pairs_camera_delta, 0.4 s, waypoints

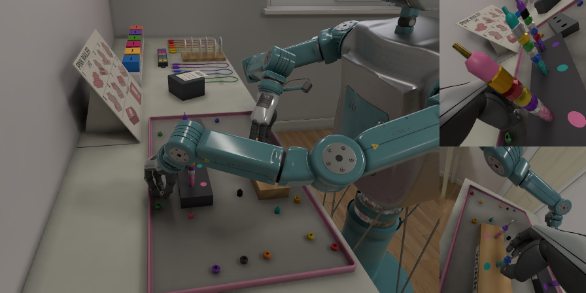R 112 -5 861, -3 85 53, -50 45 -74, 27, tips 15 26 125, 24 68 125, 6 68 125. L -142 113 796, -3 84 54, 77 36 -53, 8, tips 15 -35 124, 24 -59 125, 6 -58 125. Base. Camera 547, 3 -84 -54

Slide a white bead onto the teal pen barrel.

R: position x=+0 y=-68 z=-35 rotation rx=-0.2 ry=+5.2 rz=+3.3 grip=-1 thumb thumb_x=+0 thumb_y=+0 thumb_z=+0 index index_x=+0 index_y=+0 index_z=+0 middle middle_x=+0 middle_y=+0 middle_z=+0 | L: position x=+3 y=-33 z=-21 grip=-8 thumb thumb_x=+0 thumb_y=-8 thumb_z=-2 index index_x=-1 index_y=+2 index_z=-1 middle middle_x=+0 middle_y=+5 middle_z=-2
